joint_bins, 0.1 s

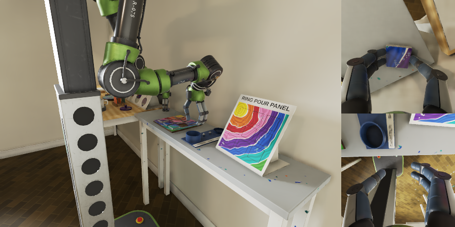R joints 4 -23 122 41 -102 91, 313 -165 154, 0 0 -100, 6 -100 0, 55, tips 0 -37 145, 12 36 147, -12 36 147. L joints 24 20 53 -24 -38 -142, 567 465 18, -1 -2 -100, 68 74 -2, 48, tips 0 33 145, 12 -33 147, -12 -33 146. Torso joints 827. Base. Camera -198 -737 420, 53 79 -30, 83 -56 0

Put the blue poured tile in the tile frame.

128 128 128 128 128 128 113 128 128 128 128 128 128 128 128 128 128 127 131 129 126 127 66 128 128 128 128 128 128 128 128 128 128 128 128 128
